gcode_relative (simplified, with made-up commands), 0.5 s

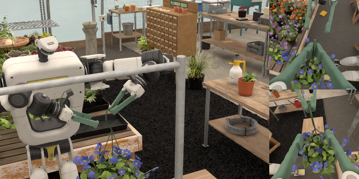R 526 94 1359, -8 86 -50, 100 8 -1, 60. L 516 199 1383, 11 -81 -57, -99 -14 0, 0. Camera 1945 -321 2035, -86 38 -34, 41 91 -2

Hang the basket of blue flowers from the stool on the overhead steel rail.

T1 G91 G1 X0.9 Y2.6 Z-1.8 A0.0 B-0.4 C0.4 S60.4
T2 G91 G1 X2.0 Y-6.8 Z3.3 A0.2 B0.1 C-2.0 S0.0
